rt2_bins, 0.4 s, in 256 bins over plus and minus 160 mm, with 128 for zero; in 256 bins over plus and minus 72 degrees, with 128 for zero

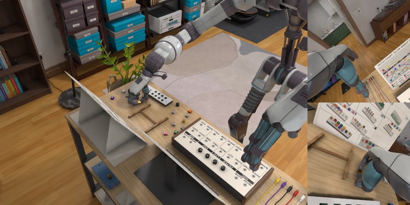R 717 -287 2, 0 1 -100, 100 -2 0, 4, tips 24 40 134, 27 74 136, 9 54 93. L 771 487 483, 0 0 -100, -100 0 0, 119, tips 22 14 152, 30 -130 154, 6 -130 154. Base. Camera 1186 668 936, -38 -65 -66, -86 52 -1

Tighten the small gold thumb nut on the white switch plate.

0 128 128 130 128 128 128 254 129 132 126 129 125 126 128 128 123 128 128 128 128 128 128 0 128 128 128 128 128 128 128 128 128 128 128 128
